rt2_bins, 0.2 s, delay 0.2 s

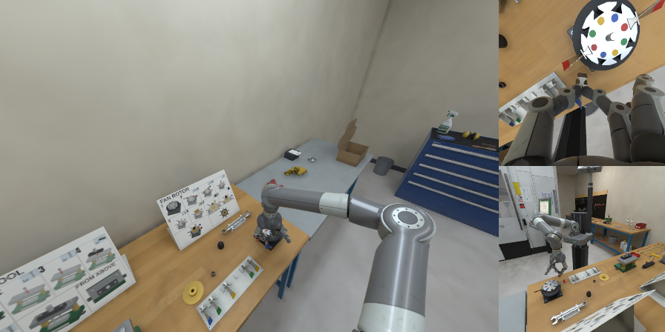R 545 191 134, 0 2 -100, 36 -93 -1, 0, tips 0 -11 175, 30 103 173, 0 9 177, -30 100 175. Base. Camera 28 174 878, 82 17 -54, 20 -98 0

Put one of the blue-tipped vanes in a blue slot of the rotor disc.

0 134 123 121 127 129 127 255 128 128 128 128 128 128 128 128 128 128 128 128 128 128 128
